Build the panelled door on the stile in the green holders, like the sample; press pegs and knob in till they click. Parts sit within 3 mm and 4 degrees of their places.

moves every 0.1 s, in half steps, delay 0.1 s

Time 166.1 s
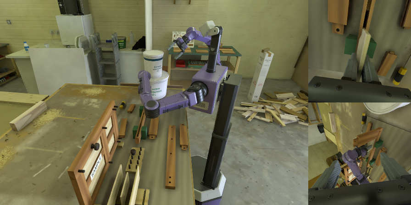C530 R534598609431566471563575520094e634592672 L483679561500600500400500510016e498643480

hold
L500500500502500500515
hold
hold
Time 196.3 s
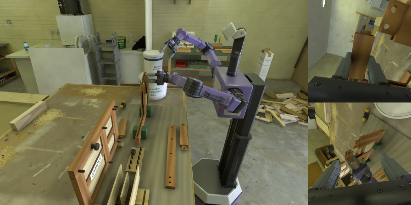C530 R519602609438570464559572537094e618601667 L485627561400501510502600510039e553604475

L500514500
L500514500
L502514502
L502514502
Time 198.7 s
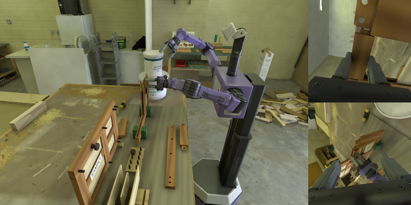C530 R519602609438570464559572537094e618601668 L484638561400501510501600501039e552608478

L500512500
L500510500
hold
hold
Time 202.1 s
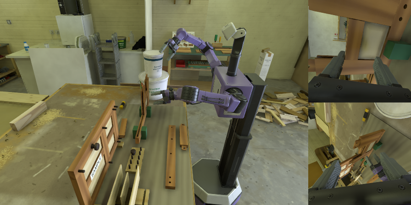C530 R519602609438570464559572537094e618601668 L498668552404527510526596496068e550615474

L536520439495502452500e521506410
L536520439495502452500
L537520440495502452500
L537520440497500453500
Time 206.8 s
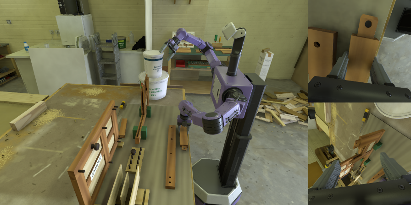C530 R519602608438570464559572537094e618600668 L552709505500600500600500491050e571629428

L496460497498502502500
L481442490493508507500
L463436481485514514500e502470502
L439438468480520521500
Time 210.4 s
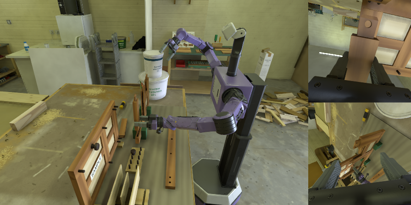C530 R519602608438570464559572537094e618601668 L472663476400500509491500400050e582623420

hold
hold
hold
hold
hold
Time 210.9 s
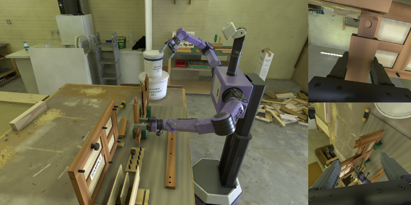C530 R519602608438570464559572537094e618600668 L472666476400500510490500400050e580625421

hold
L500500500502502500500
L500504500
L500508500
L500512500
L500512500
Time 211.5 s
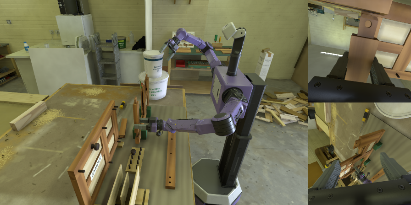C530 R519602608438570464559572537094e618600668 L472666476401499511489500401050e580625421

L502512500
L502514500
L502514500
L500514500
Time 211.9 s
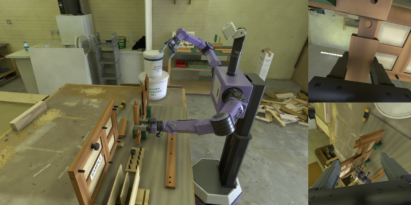C530 R519602608438570464559572537094e618600668 L472669476401499511489500401050e580626421

L500514500
L500514500
L500514500
L500514500
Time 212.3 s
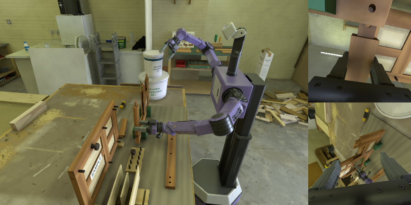C530 R519602608438570464559572537094e618600668 L472671476401499511489500401050e578626422

L500514500
L500514500
L500514500
L500514500
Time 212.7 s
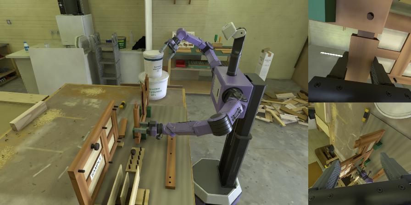C530 R519602608438570464559572537094e618600668 L472674476401499511489500401050e577627423

L500514500
L500512500
hold
hold
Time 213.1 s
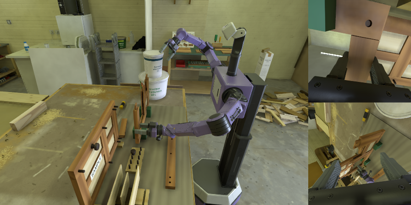C530 R519602608438570464559572537094e618600668 L472676476401499511489500401050e576628423

hold
hold
R507498485498498500500 L500502500500500500510
R517498464498496500500 L504502501
R530496438498494500500 L521502498
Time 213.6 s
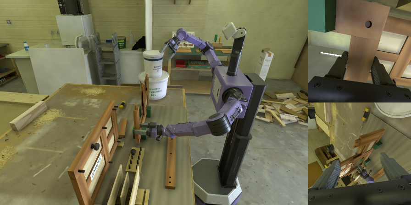C530 R520602607438570463559572537094e618600668 L472676476401499511489500401060e576628423

R539494418498492502500 L540500495
R548494403496488501500 L550498493502496498500
R553494398496486501500 L550494491505490495500
R551494402496488501500e486488487 L542484491510480488500
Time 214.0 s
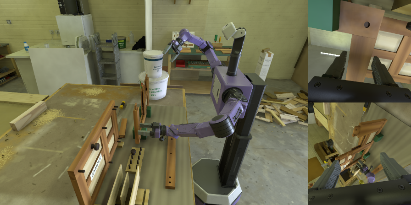C530 R527601594440569459557573539094e617598666 L478676476400500509491501400060e579628421

R545496409496488501500e482490487 L537472488514472480500
R536496425e484490489 L533458488519468475500
R528496446498494500500 L533452484520468471534
R518498469498496500500 L534450480522468471500
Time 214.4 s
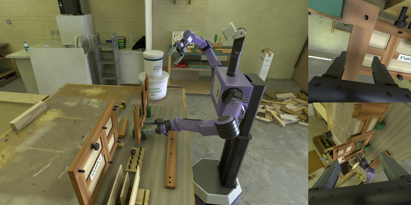C530 R534600579442568454554574541094e615596664 L485672473401511494507510401062e584627418

R509500485 L535452478523470472500
L533454476525470472500
L531456475527470472500
L529458473529470475500
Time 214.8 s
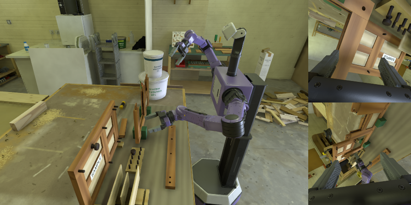C530 R536600576443567453553574541094e614595663 L490663469406529480527521406094e589624416

L528460471529470477500
L528462469531470477500
L527466466531470477500
L527468466530468479500
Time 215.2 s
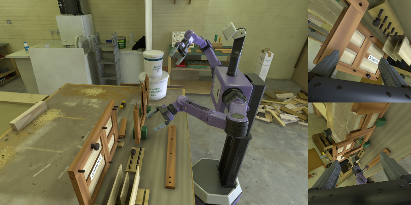C530 R535600576443567453553574541094e614595663 L495657465415544472544530415094e592622415

L525468466532468481500
L525470466532468481500
L524472468533468484500
L525474466533468484500
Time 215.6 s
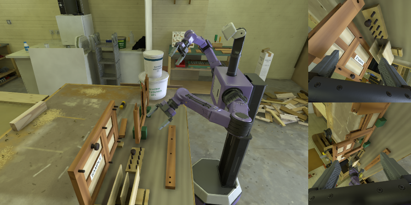C530 R535600576443567453553574541094e614595663 L500651459428561467564539434094e595621414

L522476467533468486500
L521476465533468486500
L520478467533468486500
L523478466533470488500
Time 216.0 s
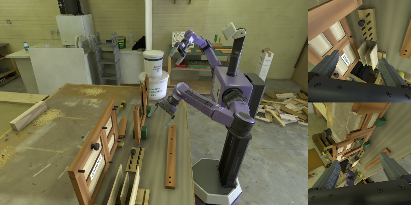C530 R535600576443567453553574541094e614595663 L503647453440573468578544456094e596620414

L522480467535470488500
L523482466534470490500
L520482467534468490500
L520484467534468490500
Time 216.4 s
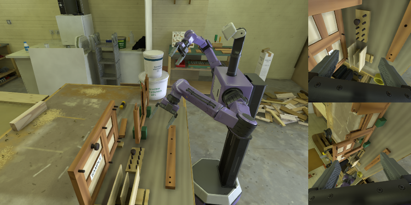C530 R535600576443567453553574541094e614595663 L507644447451583474587545480094e599621413

L518484467536468490500
L518484467536470490500
L518484467536470490500
L520484467536470492500
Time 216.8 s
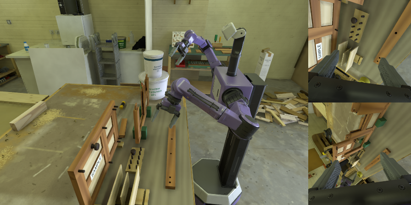C530 R535600576443567453553574541094e614595663 L511641442460590484591542505094e601622412

L520484467536470492500
L518486467538472493500
L518486467538472493500
L518486467540474495500
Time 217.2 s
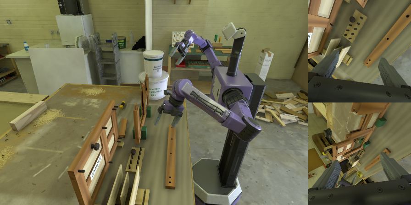C530 R535600576443567453553574541094e614595663 L514639436465594498589534530094e603624411

L518486467540474495500
L518486467539474497500
L518488467539474497500
L518486467541476497500
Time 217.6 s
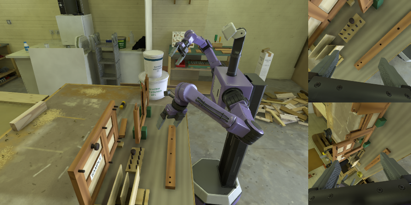C530 R535600576443567453553574541094e614595663 L517636430467593515584522550094e606628410

L520488467543478498500
L520486467543478500500
L521488465542480502500
L519486465544482502500
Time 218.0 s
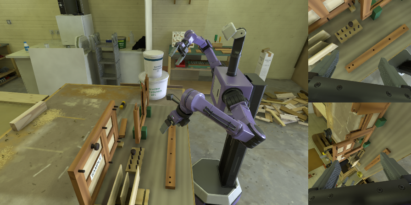C530 R535600576443567453553574541094e614595663 L520634425464587533576507564094e609632409

L521486465544484504500
L521484465546486506500
L523486464545486508500
L523484462545488508500
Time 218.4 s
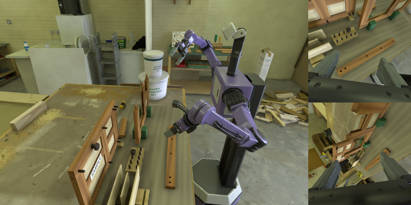C530 R535600576443567453553574541094e614595663 L524632419458575551570491571094e613638409

L526484460545490510500
L526482460544494514500e520526502
L528482460544496516500e524524502
L530482459543500518500e526522505
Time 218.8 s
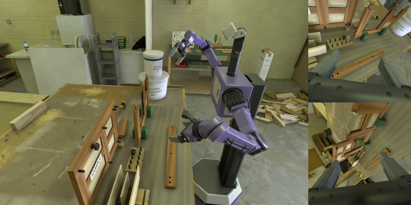C530 R535600576443567453553574541094e614595663 L528629412450556566567476570094e616644409

L534478457543502522500
L537476456542504524500
L539476454540504528500
L539474454535504529500
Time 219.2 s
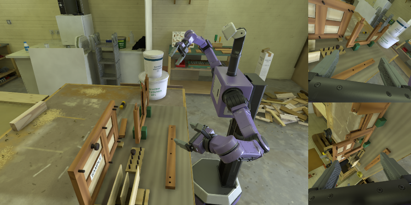C530 R535600576443567453553574541094e614595663 L534625404446531578571468562094e619648410

L537472456529504530500e510506502
L531474463522504524500e508496499
L521480473515502519500
L513486484
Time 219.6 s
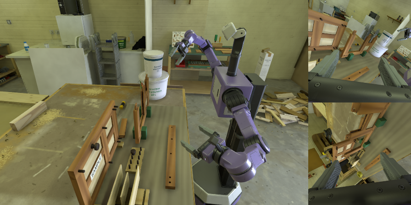C530 R535600576443567453553574541094e614595663 L540621397444509582578471556094e620650411

hold
hold
hold
B501500500
B510500499
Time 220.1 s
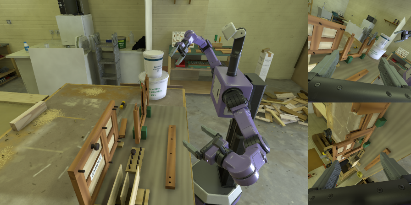C530 R535600576443567453553574541094e614595663 L541620396444505583579472555094e620649410

B524500497
L491502502500500500500 B535500495
B536500494
B527500496
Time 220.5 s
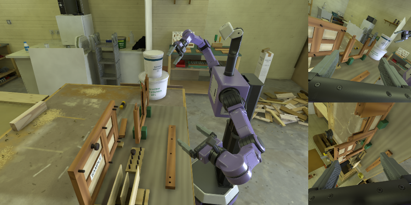C530 R529599577442567454553574541094e606595664 L533619397444504583579472555094e611650411

B512500496
B501500487
B498500470
R512496502 L506496501 B499500453
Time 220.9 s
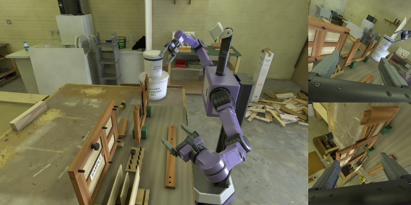C530 R519601580442568455555574540094e602595666 L520620400446505584580472553094e601650413

L486502508 B500500442
L482504509 B500500437
B501500439
R508496499 B500500448
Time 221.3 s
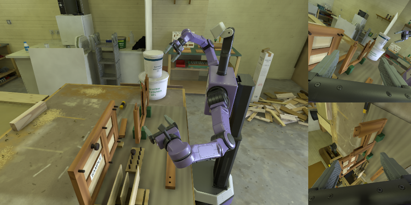C530 R528601598435568465560574530094e623595668 L499620420461505592588472539094e581650419

B500500462
B500500480
L499502496
R494502497
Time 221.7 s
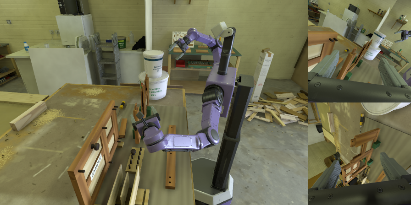C530 R537600609431567473563574523094e638595668 L486619436472505596592472528094e566650425

R499500496
hold
hold
hold
